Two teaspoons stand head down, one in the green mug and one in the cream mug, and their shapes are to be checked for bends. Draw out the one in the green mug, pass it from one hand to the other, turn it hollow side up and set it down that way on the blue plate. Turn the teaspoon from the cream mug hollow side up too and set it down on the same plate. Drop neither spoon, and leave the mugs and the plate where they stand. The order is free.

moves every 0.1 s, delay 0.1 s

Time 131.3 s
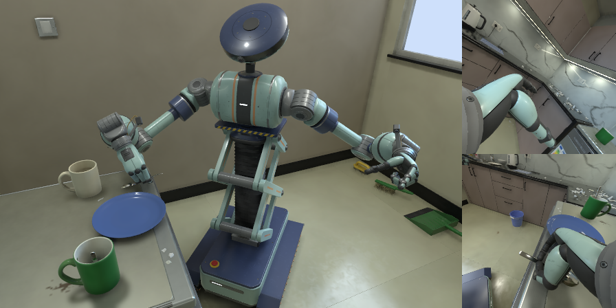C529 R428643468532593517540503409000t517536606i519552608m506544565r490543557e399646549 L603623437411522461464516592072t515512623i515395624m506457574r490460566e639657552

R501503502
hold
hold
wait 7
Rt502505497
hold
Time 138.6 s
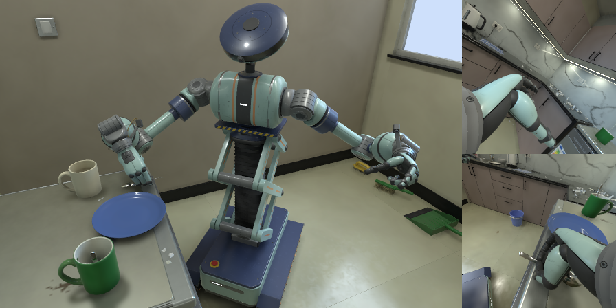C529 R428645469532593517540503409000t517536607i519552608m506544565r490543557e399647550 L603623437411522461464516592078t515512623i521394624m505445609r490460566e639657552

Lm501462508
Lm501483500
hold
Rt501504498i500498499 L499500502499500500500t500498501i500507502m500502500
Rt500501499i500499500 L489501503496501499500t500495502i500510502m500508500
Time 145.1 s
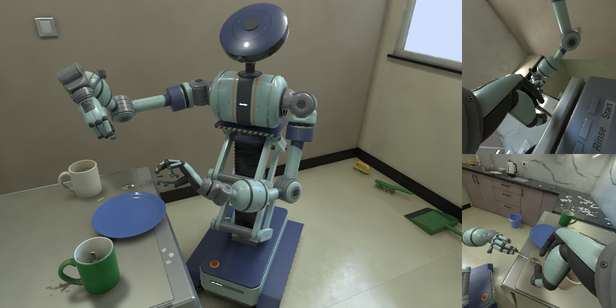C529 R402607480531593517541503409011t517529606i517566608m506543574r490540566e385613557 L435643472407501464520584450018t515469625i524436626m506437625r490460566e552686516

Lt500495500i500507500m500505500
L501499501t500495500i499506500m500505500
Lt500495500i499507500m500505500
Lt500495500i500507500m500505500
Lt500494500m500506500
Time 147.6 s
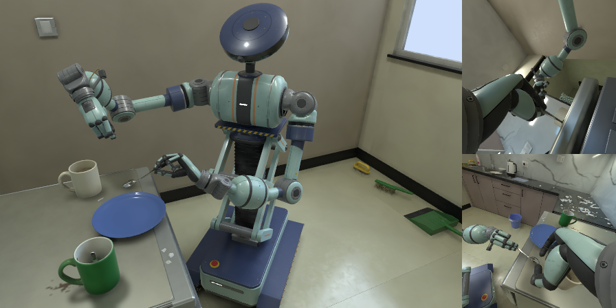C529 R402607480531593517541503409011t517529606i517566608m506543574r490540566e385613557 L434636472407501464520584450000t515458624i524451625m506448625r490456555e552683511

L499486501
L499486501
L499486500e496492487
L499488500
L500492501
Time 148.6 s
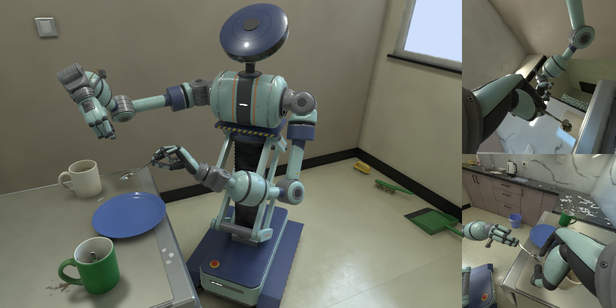C529 R402607480531593517541503409011t517529606i517566608m506543574r490540566e385613557 L433628471407501464520584450000t515458624i524451625m506448625r490456555e552680505

L509487481499493498500
L512482473498490497500
L513480469497489496500
L513480467497489496500
L513481466497488496500
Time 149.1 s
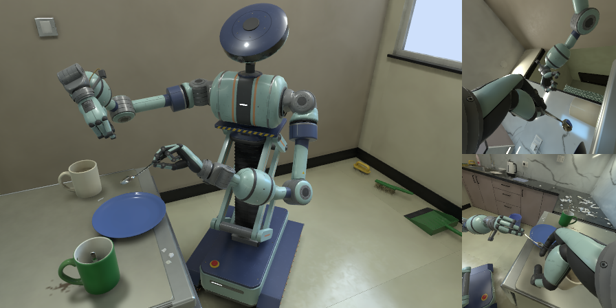C529 R402607480531593517541503409011t517529606i517566608m506543574r490540566e385613557 L438622460412503453529582451000t515458624i524451625m506448625r490456555e558673494

L512483466497488496500
L512483465497487495500
L510484464497486495500e510461474
L510485462497486496500e503469482
L508488462497486495500e498473486
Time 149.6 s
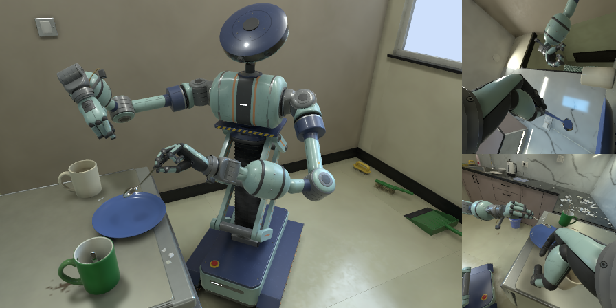C529 R402607480531594517541503409011t517529606i517566608m506543574r490540566e385613557 L444614440426507433547577456000t515458624i524450625m506448625r490456555e570651476

L508489460497486495500e495473488
L507489460496485495500e492475490
L507490459496485495500e488478492
L505492460497486495500e484483494
L503492461497487496500e479488496
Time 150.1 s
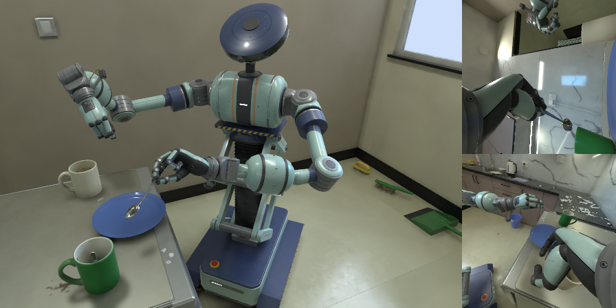C529 R402607480531594517541503409011t517529606i517566608m506543574r490540566e385613557 L449610417446508416563569466000t515458624i524450625m506448625r490456555e570635469

L499494464498490497500e474495499
L497495466498492497500
L494495469498494498500
L492496473
L491496477499498500500
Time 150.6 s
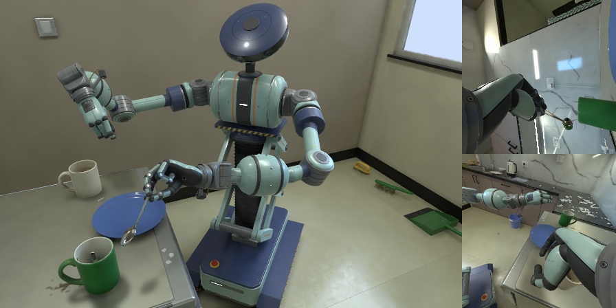C529 R402607480531594517541503409011t517529606i517566608m506543574r490540566e385613557 L448608396462507408572564475000t515458624i524450625m506448625r490456555e561629468

L492497481499499500500
L493500487e464510510
L495503491e472501507
L495501495501500500500
L495499496
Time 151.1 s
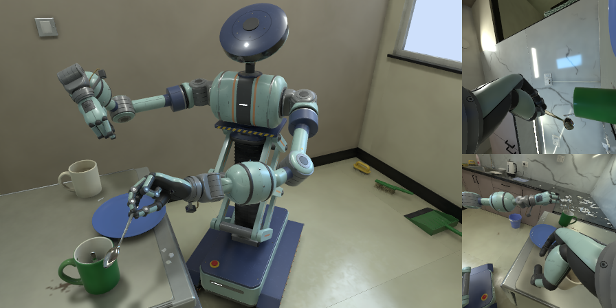C529 R402607480531594517541503409011t517529606i517566608m506543574r490540566e385613557 L443609384463506407573564475000t515458624i524450625m506448625r490456555e546632471

L495499493
L496499491
L499496496
hold
hold
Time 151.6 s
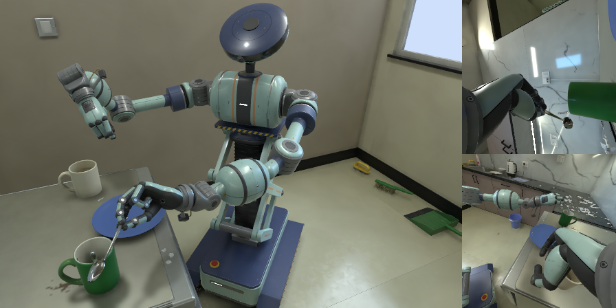C529 R402607480531593517541503409011t517529606i517566608m506543574r490540566e385613557 L439609377463507407573564475000t515458624i524450625m506448625r490456555e538620471

hold
hold
hold
hold
L503500509
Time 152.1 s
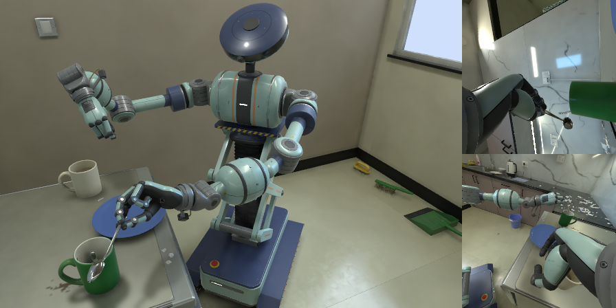C529 R402607480531593517541503409011t517529606i517566608m506543574r490540566e385613557 L439609376463507407573564476000t515458624i524450625m506448625r490456555e538620471

hold
hold
hold
L501500508499500501500
L498501508498500501500
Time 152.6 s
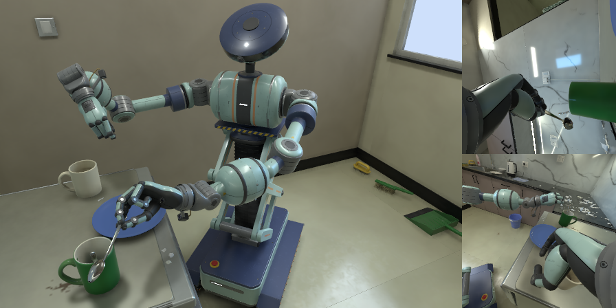C529 R402607480531593517541503409011t517529606i517566608m506543574r490540566e385613557 L439609377463507407573564476000t515458624i524450625m506448625r490456555e537620471

L495501509498500501500
L496500510
L500500510
L503500509
hold
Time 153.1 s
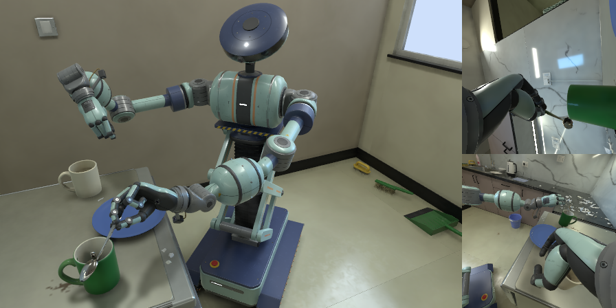C529 R402607480531593517541503409011t517529606i517566608m506543574r490540566e385613557 L436610377463504407572564474000t515458624i524450625m506448625r490456555e533619473

hold
hold
hold
L505499509
hold
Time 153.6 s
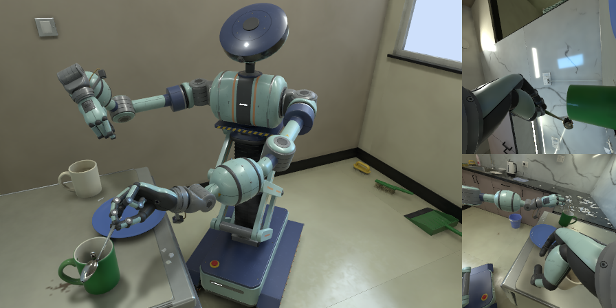C529 R402607480531593517541503409011t517529606i517566608m506543574r490540566e385613557 L436610377463504407572564474000t515458624i524450625m506448625r490456555e533619473

hold
hold
L503501513
L502500519500499501500
L502499523
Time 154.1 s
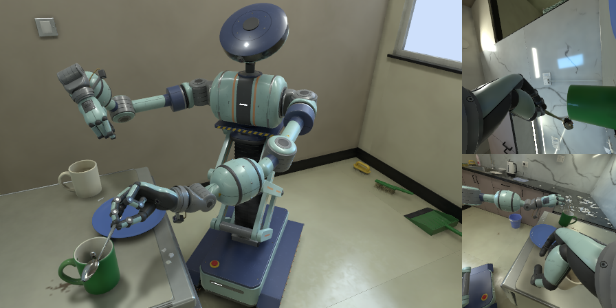C529 R402607480531593517541503409011t517529606i517566608m506543574r490540566e385613557 L436610379463504407572565474000t515458624i524450625m506448625r490456555e536622472

L503498524
L503498525
L503497525e504517503
L504496525499500500500
L505495524e506511501
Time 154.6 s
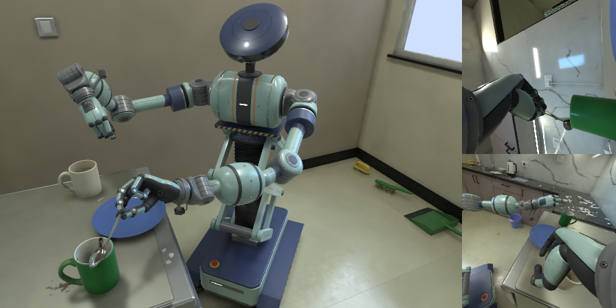C529 R402607480531593517541503409011t517529606i517566608m506543574r490540566e385613557 L436610386463504407571565475000t515458624i524450625m506448625r490456555e539632473

L505496523e508505499
L505495521e507501498
L505494515e501501500
Le495503502
hold
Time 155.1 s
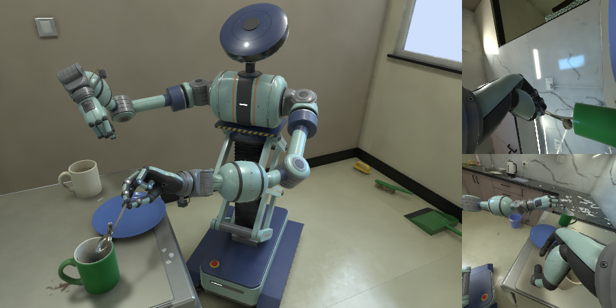C529 R402607480531593517541503409011t517529606i517566608m506543574r490540566e385613557 L437610394463504407572565474000t515458624i524450625m506448625r490456555e545635472

hold
hold
hold
L502496505
L502496504
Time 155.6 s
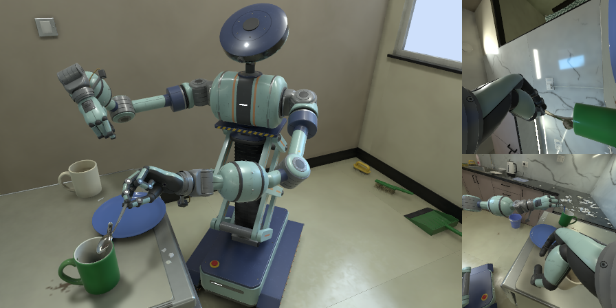C529 R402607480531594517541503409011t517529606i517566608m506543574r490540566e385613557 L437610394463504407572565474000t515458624i524450625m506448625r490456555e545636472

hold
hold
hold
L508487503
R501499501500501500500 L514478501
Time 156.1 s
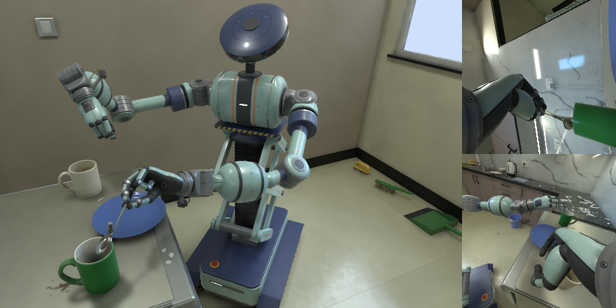C529 R402607480531593517541503409011t517529606i517566608m506543574r490540566e385613557 L437610394463504407572565474000t515458624i524450625m506448625r490456555e545636472

R504498498498504499500 L519471503500502498500
R508497494495508498500 L520470508500506496500
R510496491493512498500 L520471512500510493500
R512495489491515498500 L518475516500513491500
R513495487490516497500 L518475518501514491500
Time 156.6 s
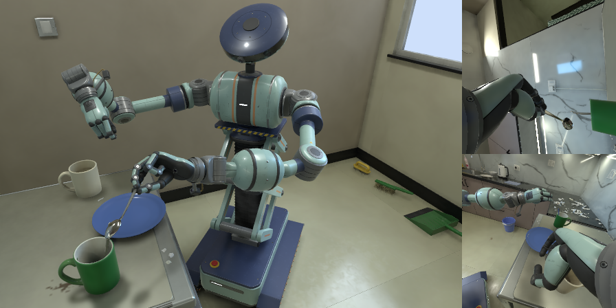C529 R404606477535593508531497405011t517529606i517566608m506543574r490540566e384615558 L445599395456507410573561469000t515458624i524450625m506448625r490456555e558622466

R514495487489517497500 L517476519502514491500
R514495487489517497500 L514478519505512492500
R514495487490516497500 L510482517510509493500
R514495487490516497500 L503488512515504497500
R514495487490516497500 L498494508518499500500
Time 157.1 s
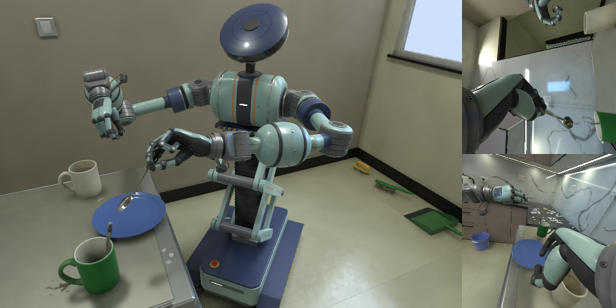C529 R411604468538590481501479402011t517529606i517566608m506543574r490540566e383621563 L452589403440521423573553457000t515458624i524450625m506448625r490456555e573600465

R514496486489516497500 L495499505519496501500e484468505
R514495486489516497500 L495499504518495501500e483466508
R515495487490517497500 L495499504519494502500e479467509
R515495487490517497500 L495499504519494502500e476471510
R515495486490516497500 L495500503518494502500e475477510
